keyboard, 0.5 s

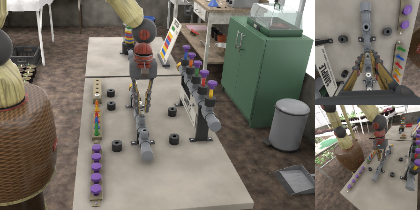R -34 572 1085, -1 100 1, -99 -1 -15, 20. Camera 697, 2 46 89, 100 -4 0

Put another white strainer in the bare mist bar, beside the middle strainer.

> d1 f14 s1 x3
